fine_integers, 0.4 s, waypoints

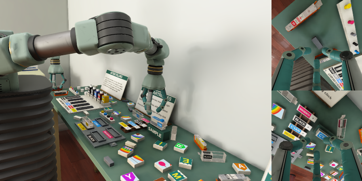R 555 -332 110, 0 1 -100, 10 -99 -1, 39, tips 0 -27 147, 24 13 146, -24 14 147. L 348 414 49, 0 -9 -100, 100 0 0, 32, tips 0 24 146, 21 -12 146, -21 -12 146. Base. Camera 64 -918 390, 55 79 -26, 83 -56 5
55462,-33176,11022,-31224,-1629,12,3882,0,-2718,14695,2409,1327,14615,-2381,1387,14656,34791,41413,4875,21761,21763,-1026,3210,0,2395,14611,2108,-1216,14644,-2057,-1208,14645,0,0,0

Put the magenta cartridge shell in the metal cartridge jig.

61731,-38164,11423,-30059,-9153,98,3887,0,-2715,14700,2432,1329,14616,-2417,1416,14686,34785,41419,4870,21758,21759,-1033,3263,0,2409,14615,2142,-1229,14656,-2083,-1235,14657,-15,-7,0
